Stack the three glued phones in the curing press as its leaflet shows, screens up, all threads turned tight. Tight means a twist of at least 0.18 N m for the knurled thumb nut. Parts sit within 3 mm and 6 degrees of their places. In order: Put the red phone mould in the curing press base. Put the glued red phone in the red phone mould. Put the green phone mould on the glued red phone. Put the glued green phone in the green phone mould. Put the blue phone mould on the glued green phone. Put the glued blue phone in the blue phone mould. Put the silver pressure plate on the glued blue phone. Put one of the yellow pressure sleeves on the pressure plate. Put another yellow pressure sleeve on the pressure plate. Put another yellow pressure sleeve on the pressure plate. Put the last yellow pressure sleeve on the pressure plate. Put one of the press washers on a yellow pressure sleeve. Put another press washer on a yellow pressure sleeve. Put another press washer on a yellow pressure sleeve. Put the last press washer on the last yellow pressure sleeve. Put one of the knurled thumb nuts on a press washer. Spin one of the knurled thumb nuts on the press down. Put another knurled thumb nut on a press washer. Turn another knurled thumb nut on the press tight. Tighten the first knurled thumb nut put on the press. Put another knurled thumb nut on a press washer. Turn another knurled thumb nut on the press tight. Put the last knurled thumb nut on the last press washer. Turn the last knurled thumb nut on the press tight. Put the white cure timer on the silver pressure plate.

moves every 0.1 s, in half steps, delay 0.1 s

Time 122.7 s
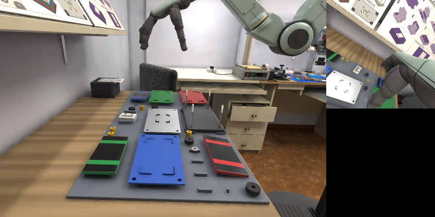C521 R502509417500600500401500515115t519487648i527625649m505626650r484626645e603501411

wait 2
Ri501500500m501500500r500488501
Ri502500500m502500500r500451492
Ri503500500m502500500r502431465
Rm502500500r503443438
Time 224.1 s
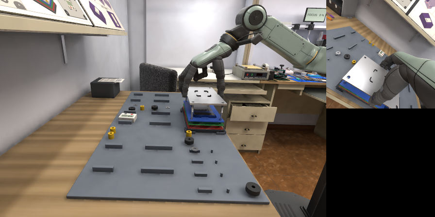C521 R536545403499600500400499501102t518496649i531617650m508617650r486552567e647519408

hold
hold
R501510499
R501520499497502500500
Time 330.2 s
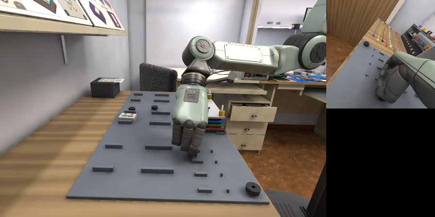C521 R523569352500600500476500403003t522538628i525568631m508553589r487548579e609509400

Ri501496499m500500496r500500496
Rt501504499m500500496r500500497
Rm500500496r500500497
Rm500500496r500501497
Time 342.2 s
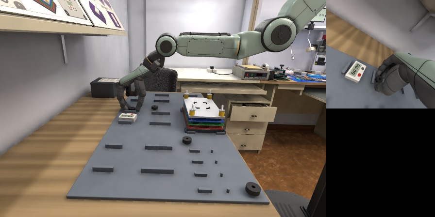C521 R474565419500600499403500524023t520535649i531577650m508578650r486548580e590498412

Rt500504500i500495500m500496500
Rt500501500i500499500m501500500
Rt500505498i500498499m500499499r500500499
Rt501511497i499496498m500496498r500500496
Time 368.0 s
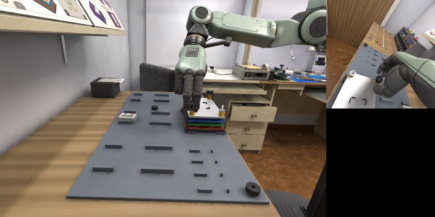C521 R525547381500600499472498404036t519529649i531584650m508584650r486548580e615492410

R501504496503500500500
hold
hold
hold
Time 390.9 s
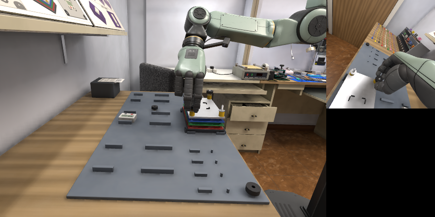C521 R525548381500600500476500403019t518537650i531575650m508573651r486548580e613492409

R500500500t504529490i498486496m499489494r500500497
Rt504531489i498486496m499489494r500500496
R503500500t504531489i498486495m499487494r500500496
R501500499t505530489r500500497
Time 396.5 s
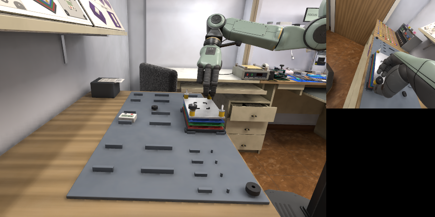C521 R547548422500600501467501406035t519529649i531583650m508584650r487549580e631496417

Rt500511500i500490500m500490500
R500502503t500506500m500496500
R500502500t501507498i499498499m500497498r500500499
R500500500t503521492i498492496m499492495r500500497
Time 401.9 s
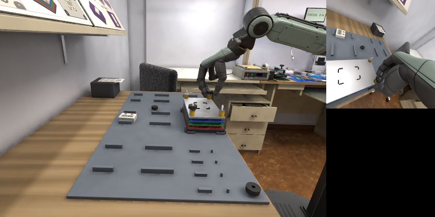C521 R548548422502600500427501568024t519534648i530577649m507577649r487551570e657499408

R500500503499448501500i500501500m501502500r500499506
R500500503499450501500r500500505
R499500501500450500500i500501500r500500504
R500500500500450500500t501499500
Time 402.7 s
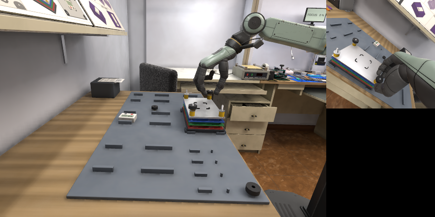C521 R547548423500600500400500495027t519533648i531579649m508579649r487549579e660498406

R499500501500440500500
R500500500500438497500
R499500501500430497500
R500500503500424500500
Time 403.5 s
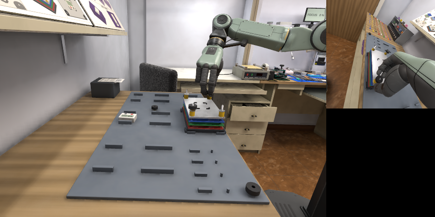C521 R547548423499600501458500409027t520533648i531579649m508579649r487549579e633497416

Rt500510500i500490500
Rt500499500i500497500m500496500
Rt501504499i500500499m500499500
Rt503519493i498494497m500492496r500500498
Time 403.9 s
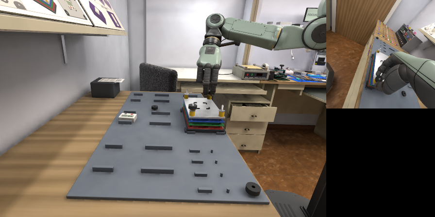C521 R547548423500600501468501405018t519536649i531574650m508574650r487549579e630496418

Rt504533487i498486495m499486493r500500496
R503502500500502500500t503528490i498488496m499488494
R501500499500514500500t503529489i498487496m499487494r500500497
R501500499500528500500t504532487i497485495m500485493r500500497
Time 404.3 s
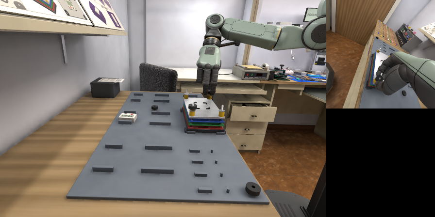C521 R547548423500600501468501405015t520539648i531574649m507572649r487549576e630496418

R501500499500552500500t505535484i497483494m500484492r500500497
R500500497501574501500t507535484r500501497
R500500497501580501500r500501497
R500500497501576501500r500501497
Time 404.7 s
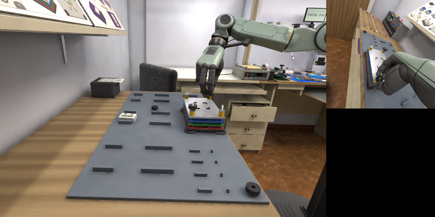C521 R547548423501600500435501424014t517540648i531573649m508572649r487549572e640498413

R499500499501572501500
R499500499501566501500m499483492r500501498
R499500499501562501500
R499500499501558501500
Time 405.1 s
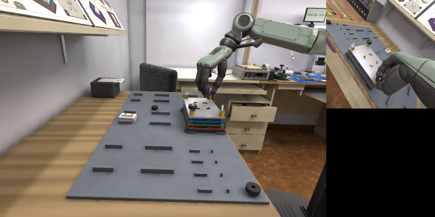C521 R548548423501600500405501469014t517540647i531573649m508572649r487550569e654499407

R499500499501554501500t509535485r500501499
R499500499501552501500
R499500499501550501500
R499500499500550500500
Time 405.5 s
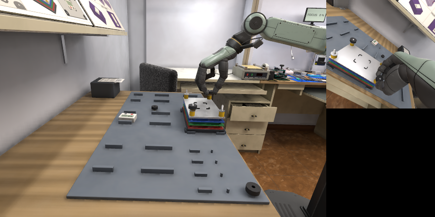C521 R548548423501600500401501511014t517540648i531573649m508572649r486551568e661498406

R499500499500550500500
R499500499500552500500
R499500499501554499500
R499500499501556499500
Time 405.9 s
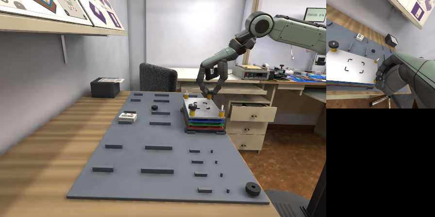C521 R548548423500600499409501542014t518540648i531573649m508572649r486552567e662498407

R499500499501556499500
R499500499501564499500
R497500500500570500500t510535485
R497500500500576500500
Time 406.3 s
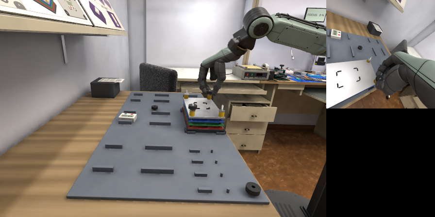C521 R548548422500600500441500581014t518540648i531573649m508572649r486552567e654499408

R497500500500582497500
R497500500500566497500t504519494i498491497m500491496
R497500500500532497500t499500500i500499500m500500501
Ri500501500m500501500
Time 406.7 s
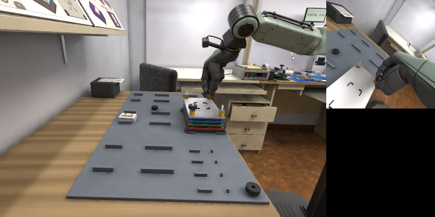C521 R547548422499600500488500599014t519540648i531573649m508572649r486552567e639498406

R500500500t501500500
Rt501500499i500501499m500500499
R500500500i500501500m500501500
Rt501497499i500504500m500504499
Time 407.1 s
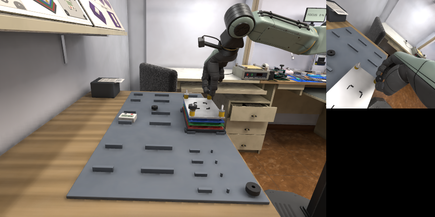C521 R547548422500600500496500600019t517537648i531575649m508574649r486552567e637498406

Rt501497500i500505501
Ri500503500m500503500
R500498500t501498501r500498505
Ri500499500m500501501r500497507
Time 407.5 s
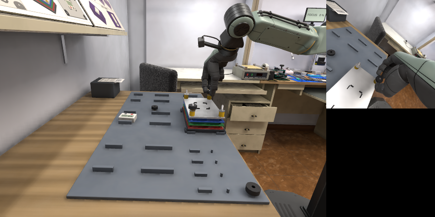C521 R547548422500600499496501600025t518534647i531579650m508578648r486552567e637498406

R500502500t501499501r500497508
Rr500499507
hold
Ri500501500
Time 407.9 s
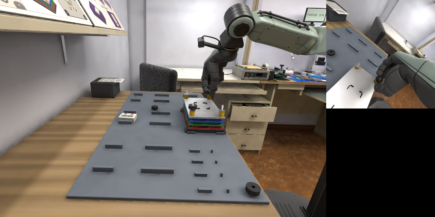C521 R547548422500600499496501600027t519533648i531579650m508579649r487548576e637498406

Rr500500501
Rr500500501
R500500500500492500500
R500500500500478500500
R500500500500456500500
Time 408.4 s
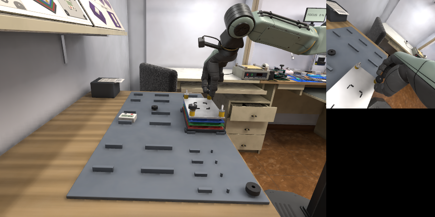C521 R547548422501600499493501600028t519533649i531579650m508579649r487548579e638498406

R501500501500434500500
R503500500500424500500
R503498500500430503500
R501498501500436503500
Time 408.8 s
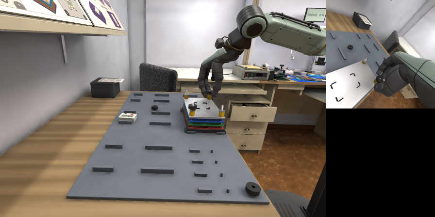C521 R547548422502600500451501587028t519533649i531579650m508579649r487548580e650499408

R499500501499438501500
R499500501499442501500
R501500501500446503500
R501500501499448501500
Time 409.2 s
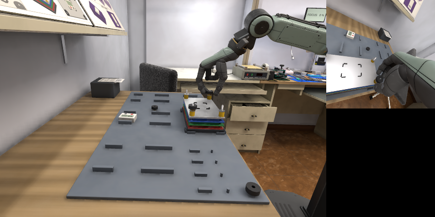C521 R547548423501600500416501555028t519533649i531579650m508579649r487548580e660498408

R500500500499450501500
R499500501500450500500
R499500501500450500500
R499500501499450501500
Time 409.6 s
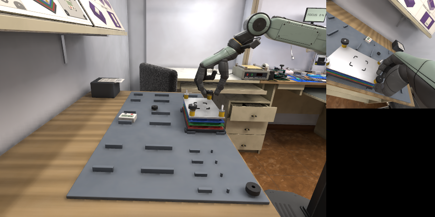C521 R548548423501600500402501518028t519533649i531579650m508579649r487548580e662498406

R501500501500450500500
R501500501500446500500
R500500500500442500500
R499500501500440500500
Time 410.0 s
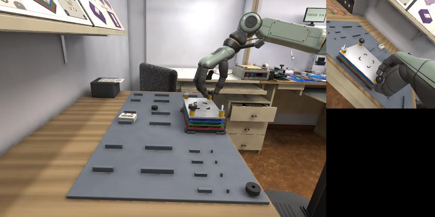C521 R548548423500600501402500479028t519533649i531579650m508579649r487548580e657499406

R499500501499434499500
R499500501500426497500
R499500501501418499500
R499500501499412499500
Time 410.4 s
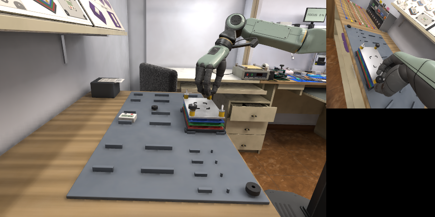C521 R547548423500600501425500434028t519533649i531579650m508579649r487548580e645499411

R499500501499424499500t501503500i500498500m501498500
R500498500500458497500t501506500i500495500m501495500
R501498499i500492500m500492500
R501500499t500499500i500496500m500496500
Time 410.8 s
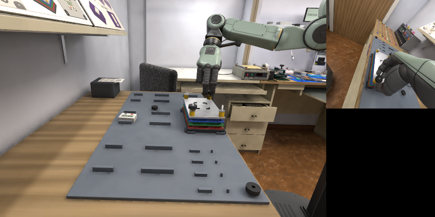C521 R547548423499600500467500405023t519535649i531577650m508577649r487548580e630496418

Rt500501500i499500500m499500500
Rt501514496i499496498m500496498r500500499
R501500501t503529490i498488496m499489495r500500497
Rt505540482i497482493m499483491r500500496
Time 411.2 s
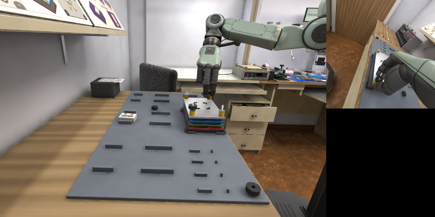C521 R547548423500600501468501405020t519535649i531574650m508574650r487548580e630496418

R501500499t506538483i497482493r500500496
Ri497481493m499483492r500500497
Rr500500497
Rr500501497
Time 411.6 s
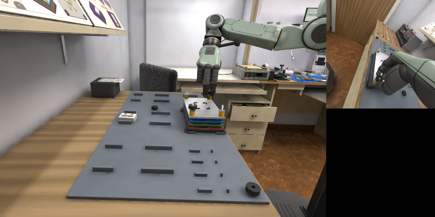C521 R547548423500600500468501405015t518539648i531574649m507572648r487548575e630496418

hold
R500500497500506500500r500501497
R500500497500520500500
R501500499501534501500r500501497
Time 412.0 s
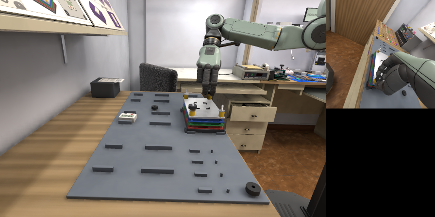C521 R547548423500600500466500406014t518540648i531573649m506572648r487549571e630496418

R503500497501544501500m501486494
R501500496500548500500
R501500496500550500500t509536484r500501499
R501500496501550501500
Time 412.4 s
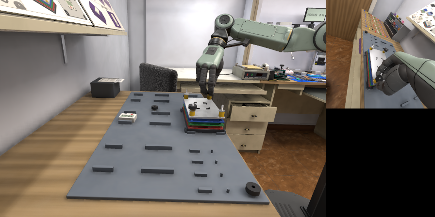C521 R547548423501600500439501420013t515540648i532573649m508571649r487550568e639498414

R500500497501550501500t512537484m499484492
R500500497500550500500
R500500497500550500500
R500500497501550501500
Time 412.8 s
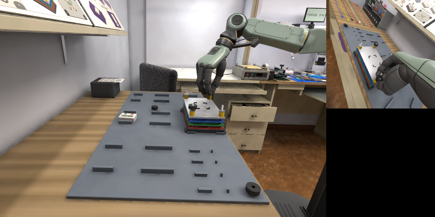C521 R548548423501600500415501448013t515540648i532572649m508572649r486551568e649499409

R500500497501550501500
R499500499501550501500
R499500499500550500500t513537484i496482493
R499500499500546500500
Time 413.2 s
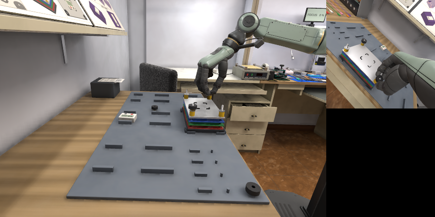C521 R548548423501600500401501483013t515540648i532572649m507572649r486551568e657499406

R499500499501532501500
R499500499501522501500
R499500499500518500500
R500500500500494500500t513537484
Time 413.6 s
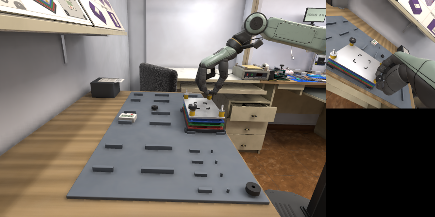C521 R548548423500600500400500507013t516540648i532572649m507572649r486551568e661498406

hold
hold
hold
Rt512537483i495481492
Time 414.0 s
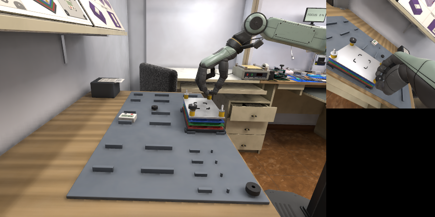C521 R548548423500600500400500506013t518540648i532572649m507572649r486551568e661498405

R499500499500506500500
R499500499500520500500
R499500499500532500500
R500500497500536500500
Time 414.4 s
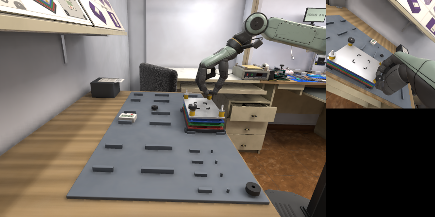C521 R548548423500600500401500512014t518540648i532573649m507572649r486551568e662498406

R499500499500532500500
R500500500500520500500
hold
hold
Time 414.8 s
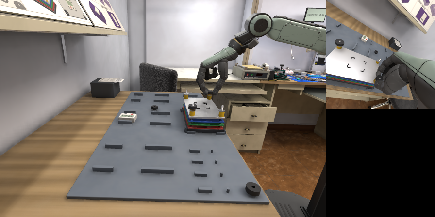C521 R548548423500600500406500533013t521540648i531573649m507572649r486551568e663498407

R499500499501516499500t508536484i496480492
R499500499501532499500
R500500500500540500500
R500500500500544500500
